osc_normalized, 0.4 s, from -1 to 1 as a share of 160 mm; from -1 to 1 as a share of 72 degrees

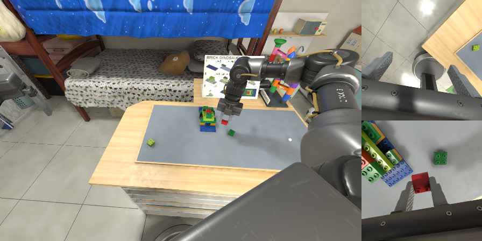R 484 -475 116, -1 0 -100, -77 -64 0, 30. L 591 258 361, 0 0 -100, 0 -100 0, 110. Base. Head -26 46. Camera 122 -36 649, 63 -30 -72, -44 -90 0

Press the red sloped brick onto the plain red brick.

[0.542, 0.079, 0.087, 0.001, -0.004, 0.210, 0.67, 0.000, 0.000, 0.000, 0.000, 0.000, 0.000, -1.00, 0.000, 0.000, 0.000, 0.000, 0.000]
